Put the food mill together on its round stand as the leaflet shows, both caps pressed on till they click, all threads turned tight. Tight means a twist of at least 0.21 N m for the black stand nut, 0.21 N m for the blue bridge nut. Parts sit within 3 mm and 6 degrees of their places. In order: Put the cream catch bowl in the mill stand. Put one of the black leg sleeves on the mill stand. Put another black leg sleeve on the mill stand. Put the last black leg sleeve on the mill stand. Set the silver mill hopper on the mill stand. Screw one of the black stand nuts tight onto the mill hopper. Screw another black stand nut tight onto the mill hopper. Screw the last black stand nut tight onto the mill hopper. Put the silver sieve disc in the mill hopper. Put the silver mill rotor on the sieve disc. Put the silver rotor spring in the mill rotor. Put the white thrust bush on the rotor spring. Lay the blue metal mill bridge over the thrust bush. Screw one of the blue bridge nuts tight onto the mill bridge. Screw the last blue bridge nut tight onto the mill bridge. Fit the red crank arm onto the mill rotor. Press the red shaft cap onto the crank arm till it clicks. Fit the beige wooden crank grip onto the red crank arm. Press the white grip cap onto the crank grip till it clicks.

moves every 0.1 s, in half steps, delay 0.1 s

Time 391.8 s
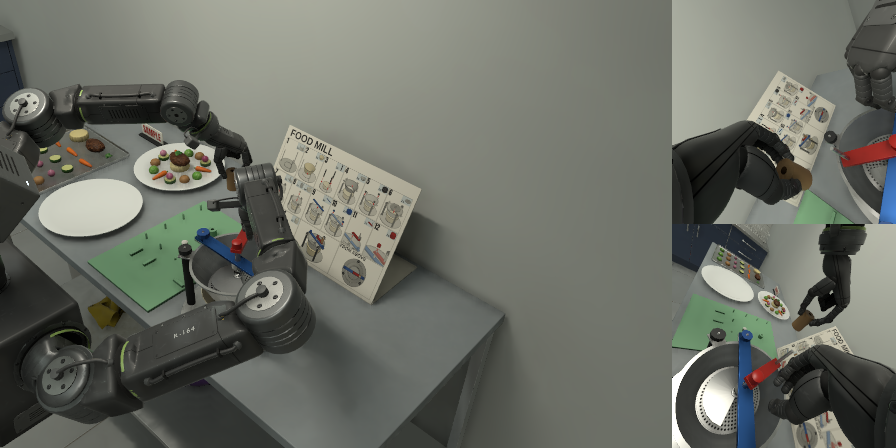C537 R463698505500600500480501598015t512525605i520553606m505553606r492534556l482533550e486658412 L454688541499600503405500468020t513479605i520447605m505446605r491464547l482465543e358654531

R478532517
R491526505
R496516498
R498510498
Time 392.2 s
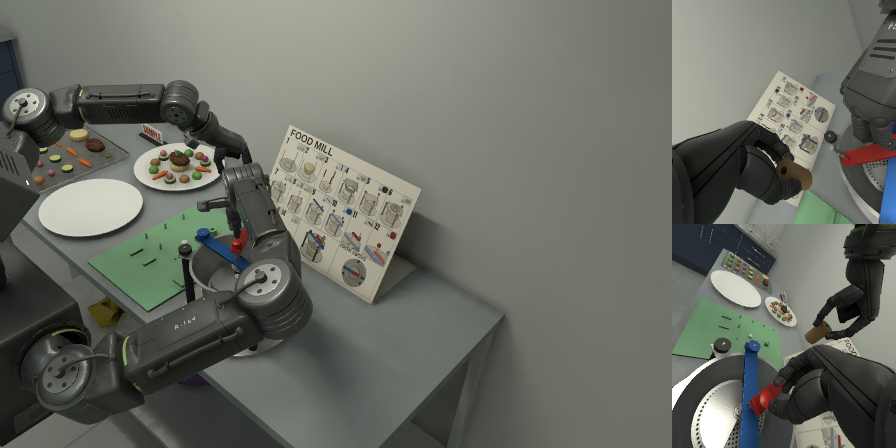C537 R460702509500600500476500597015t512525605i520553606m505553606r492534556l482533550e486660414 L454688541499600503405500468020t513479605i520447605m505446605r491464547l482465543e358654531

R498504498
R498502498500498500500
hold
hold
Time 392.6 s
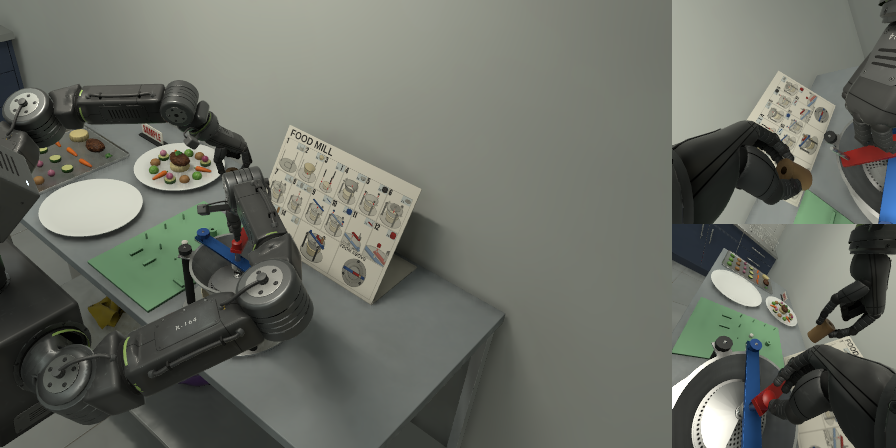C537 R459704509500600500476500597015t512525605i520553606m505553606r492534556l482533550e487660414 L454688541499600503405500468020t513479605i520447605m505446605r491464547l482465543e358654531

hold
hold
Li499503499m500508497
hold
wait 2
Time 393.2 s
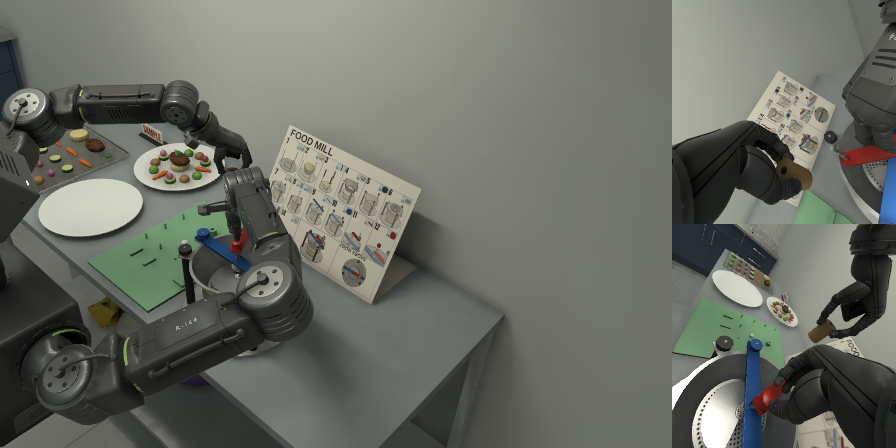C537 R459704508500600500475500597015t512525605i520553606m505553606r492534556l482533550e487660414 L454688541499600503405500468020t513479605i519447605m506446605r491464547l482465543e358654531

R500500498t500506500i500494500m500494500
R500504498500502500500
R502508498t500506500i500494500m500494500
R500510498t500506500i500493500m500494500
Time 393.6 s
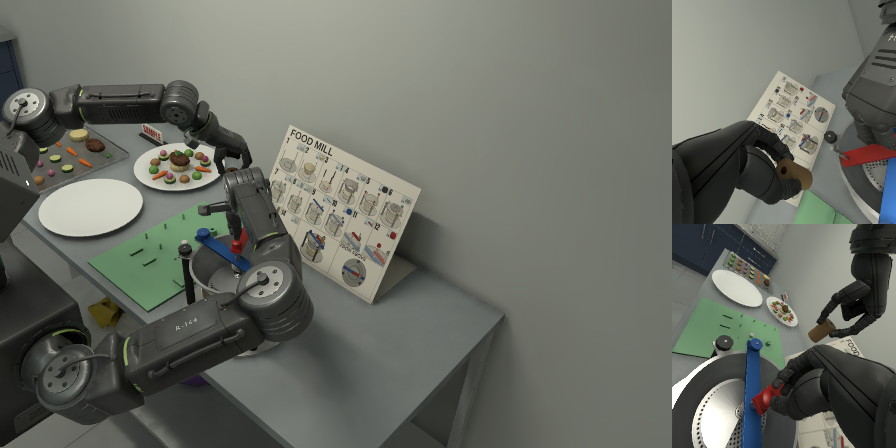C537 R460704508500600500476500597005t513531605i520548606m505548606r492534556l482533550e487661414 L454688541499600503405500468020t513479605i519447605m506446605r491464547l482465543e358654531

R500512498t500506500i500494500m500494500
R498512498t500504499i499497499m500499499
R498512498t501508497i498495498m500496498r500500499
R498510498t501513495i498493497m500493496r500500498l500500499
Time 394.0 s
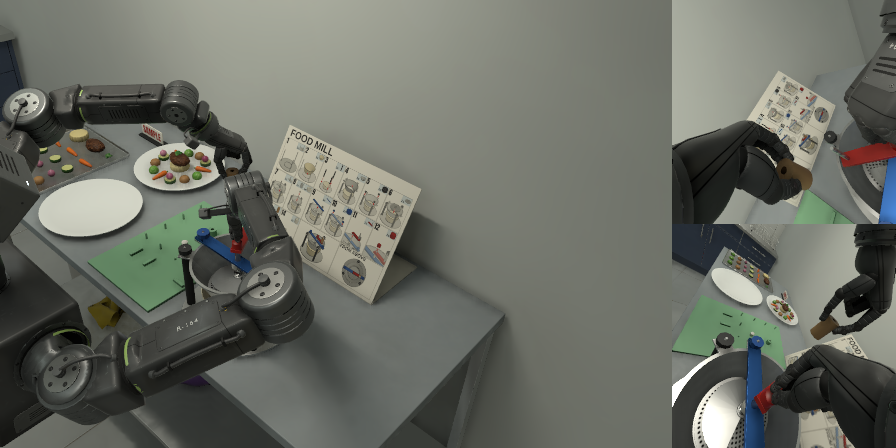C537 R460706508500600500476500597000t512536604i520543605m505544605r492534555l482533550e487662414 L454688541499600503405500468020t513479605i519447605m506446605r491464547l482465543e358654531

R498510498t502515494i498492497m500492496r500500497l501500498
R500510498t501504499i500497499m500497499
R500512498t501507498i499496499m499497499r500500498l501500498 L500500498
R500514498r500500498l500500498
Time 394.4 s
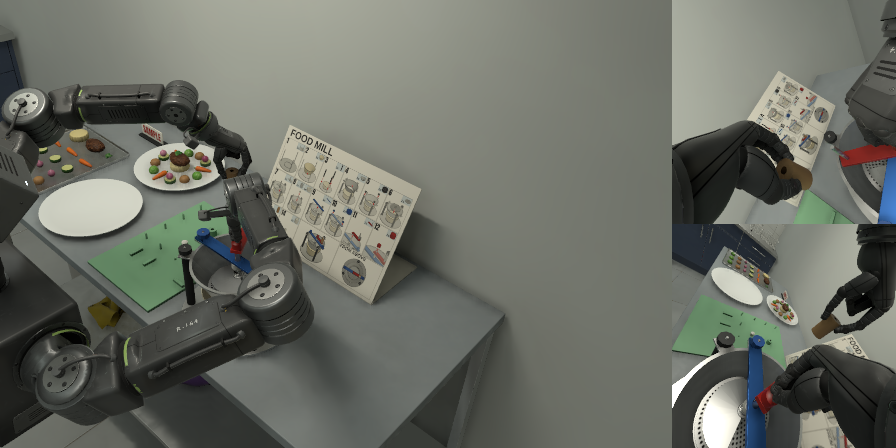C537 R460707508500600501476500597000t513536604i520541605m506542605r492534553l483533548e487662414 L454688541499600503405500468020t513479605i519447605m506446605r491464547l482465543e358654531

R500516498r500501498
R500518498
R500520498r500501500
R500522498
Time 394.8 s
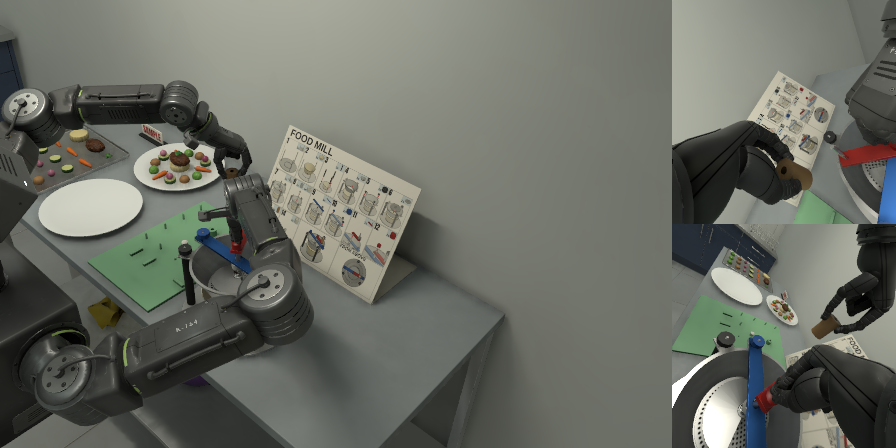C537 R460707508500600501476499597000t512536605i519540605m505542605r492534551l482533546e487662414 L454688540499600503405500468020t513479605i519447605m506446605r491464547l482465543e358655531

R500524498m500497499l500500501 Lt501487497i500502500m499508497
R500524498
R500526498
R500528500
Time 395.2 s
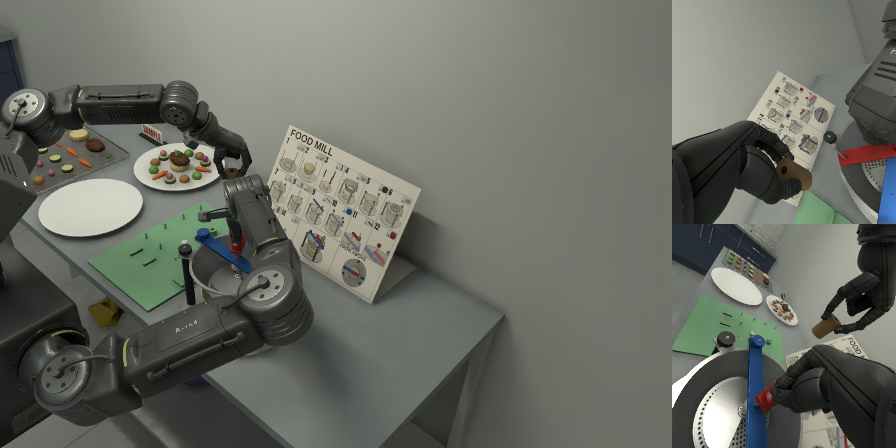C537 R460707508500600501476499597000t512536605i519540605m505542605r492535551l482533547e487662414 L454688540499600503405500468020t513479605i520447605m505446605r491464547l482465543e358655531

hold
R500522498e500502502
R500518498e498500502
R500512498
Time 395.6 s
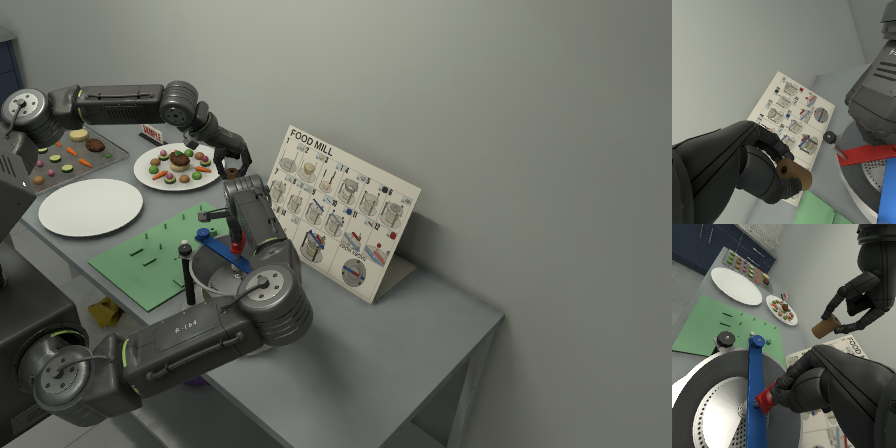C537 R460707508500600501476499597000t512536605i519540605m505542605r492535551l482533547e487662414 L454688540499600503405500468020t513478605i520447605m505446605r491464547l482465543e358655531

R500508498
R500502498
R500498498
hold
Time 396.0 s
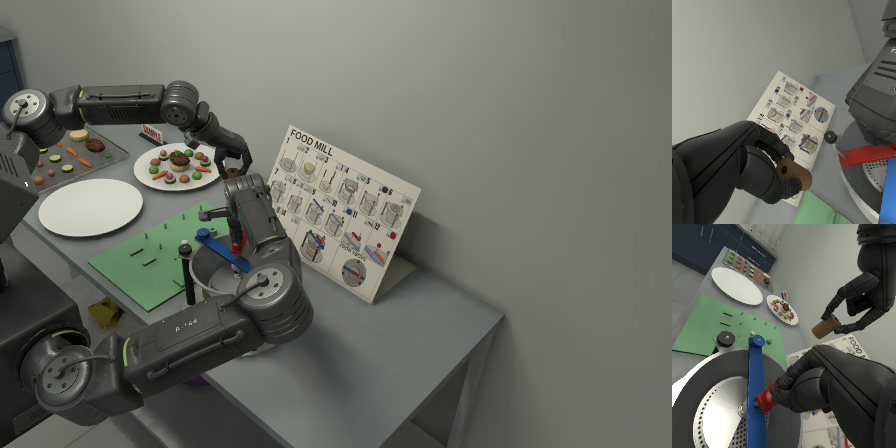C537 R460707508500600500476500597000t512536605i520541605m505542605r492535551l482533547e487662414 L455688541499600503405500468020t513478605i520447605m505446605r491464547l482465543e358655531

hold
Rt501506498i500498499r500500501
Ri499498499l500500501 Lt499487497i499504499
Rt501507498
Rt501508497i499498499
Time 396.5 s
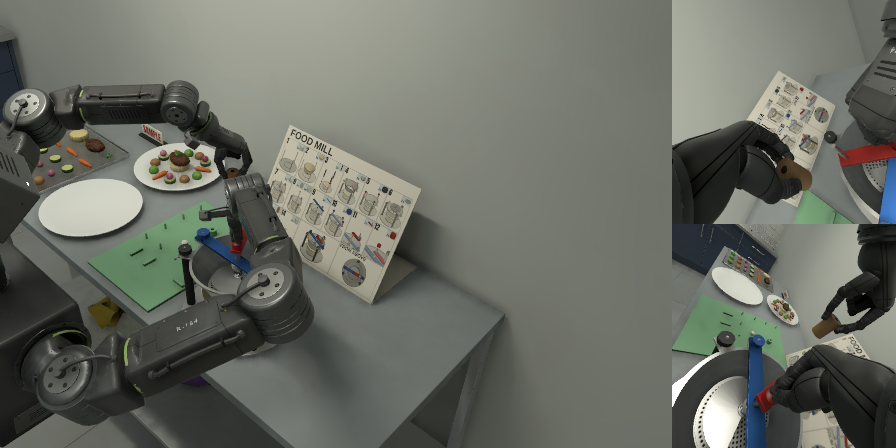C537 R460707508500600500476500597000t512535605i520540605m505542605r492535552l482533547e487661414 L455688541499600503405500468020t513478605i520447605m505446605r491464547l482465543e358655531

Rt501509497
Rl501500499
Rt501504499i501500500m500499500r500500499
Ri500501500r500499500
Rt501504499l500500501
Rt501504499r500500501
Rt500503499r500500502
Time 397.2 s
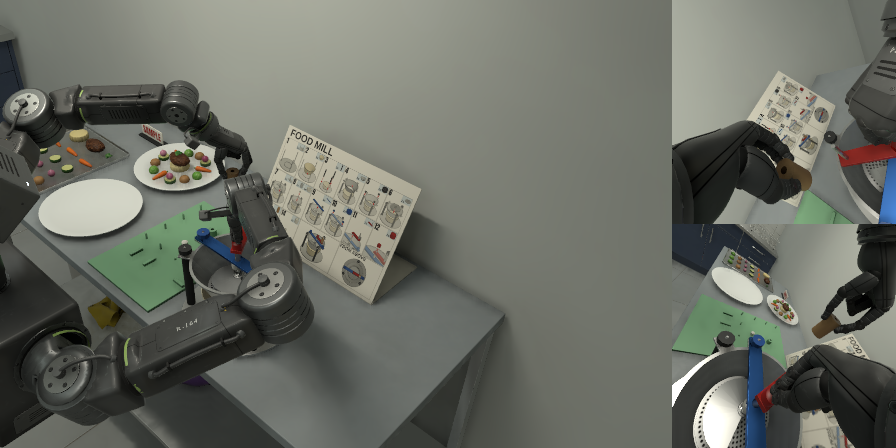C537 R460707508500600500476500597000t512534605i519540605m506542605r492534553l482533548e487661414 L455688541499600503405500468020t512479605i520447605m505446605r491464547l482465543e358655531

Ri501501500l500500501
R498494498t500502499i501502501m500501500 L498494498
R498484498t500495500i502511503m500508501l500500501 L500488496
R500468496t500487500i502516501m501516500r500500501l500500501 L506482485498500500500
R505452489500502500500t500483500i501518501m500517500 L518480466496500500500
R521446475500506502500i499515499 L530482448494500501500
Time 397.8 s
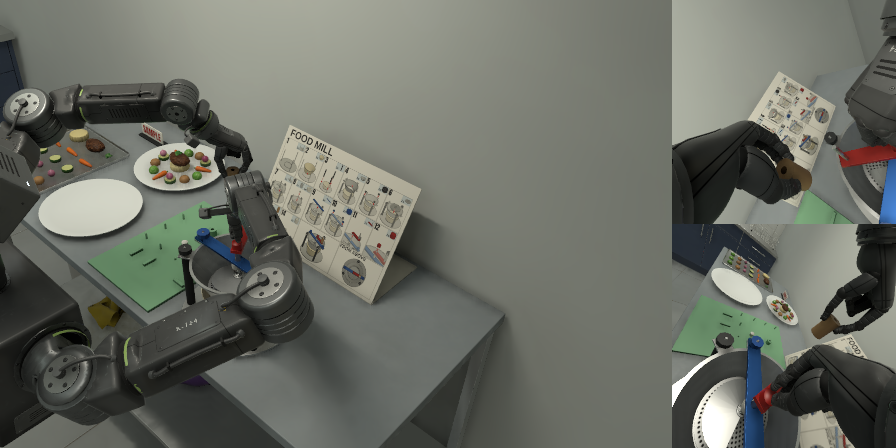C537 R460704508500600500476500597011t512528605i521551607m506552606r492534555l482533549e487660414 L455686540499600503405500468020t512479605i520447605m505446605r491464547l482465543e360654530

R545450455500510502500t500493500i499507499l500500501e507490453 L537490435492500501500
R573464431500516500500e514500426 L537502437492500501500
R598478408500522500500e517510401 L530512448
R615492392500526500500e517524387 L520518466
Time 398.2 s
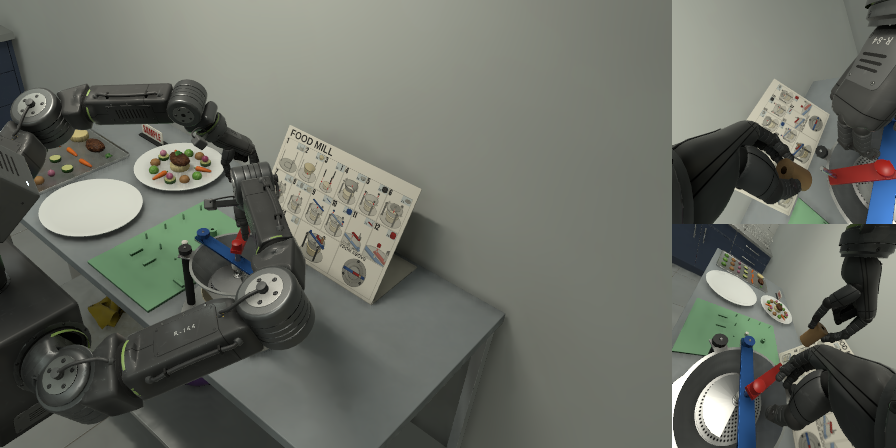C537 R468697501500600500482500598030t512518605i520561606m506560606r492534555l482533550e488660403 L461685531498600499405498468020t512479605i520447605m505446605r491464547l482465543e366653528

R624504383500530500500e513534380 L508518481
R625514381498532500500 L501516492498500498500
R625524381498534500500 L498512498
R623534381498534500500
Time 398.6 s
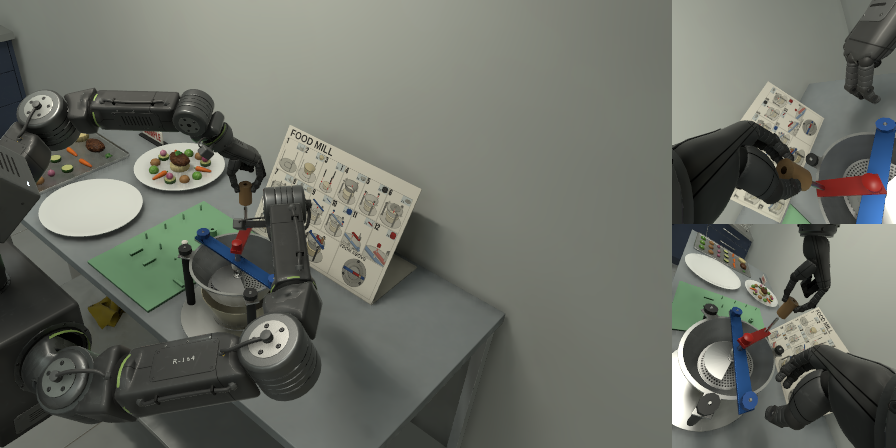C537 R485697485499600501496499600030t512518605i520560606m506560606r492534555l482533550e490664388 L463688527498600498405498468020t512479605i520447605m505446605r491464547l482465543e367653527

R624544383498532498500 L496504500500500500500
R616552388498530498500e486550415
R605558400498526498500 L496500500
R585560416498522498500
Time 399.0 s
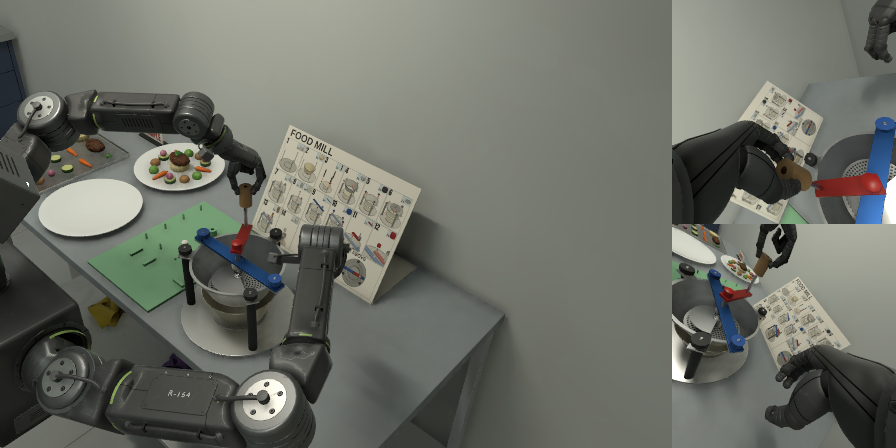C537 R507704465499600501516499599030t512518605i520560606m506560606r492534555l482533550e488675369 L463689527499600497405498468020t512479605i520447605m505446605r491464547l482465543e367654528

R563562438498518498500
R544558459500514498500
R523546475
R509532487500506500500
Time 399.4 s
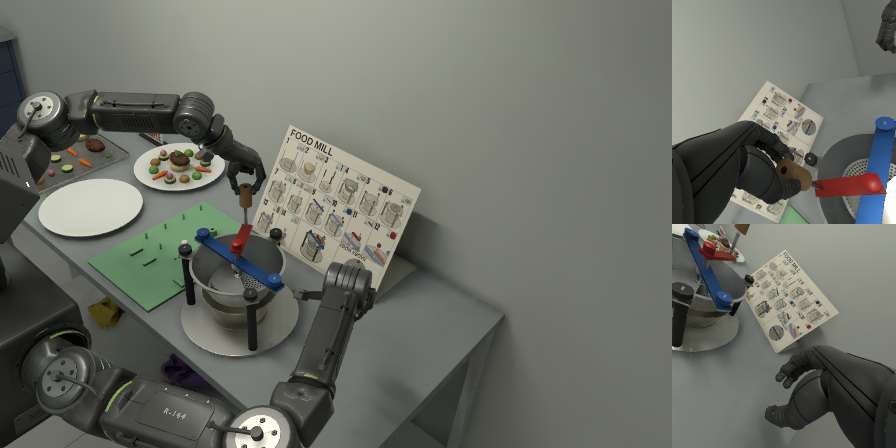C537 R518713455499600500525500597030t512518605i520560606m506560606r492534555l482533550e487679364 L463689528499600497405498468020t512479605i520447605m505446605r491464547l482465543e367654528

hold
R498506498
hold
hold
